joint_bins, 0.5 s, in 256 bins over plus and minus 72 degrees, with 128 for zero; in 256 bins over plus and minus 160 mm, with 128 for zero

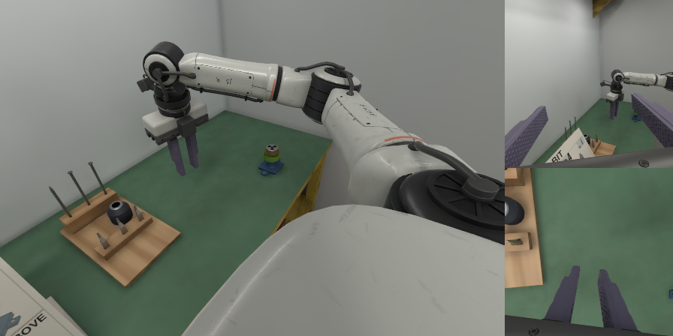R joints 85 60 -77 89 -99 96 40, 516 -396 138, 10 -8 -99, -21 -98 6, 29. L joints 38 48 20 128 -70 74 3, 381 177 472, 45 -89 -7, -88 -46 11, 128. Torso joints 374. Base. Head -58 38. Camera 116 -73 516, 42 -66 -62, -85 -53 0

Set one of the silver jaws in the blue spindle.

128 93 125 103 132 128 120 57 129 129 127 128 128 128 129 255 126 128 128 128 128 128
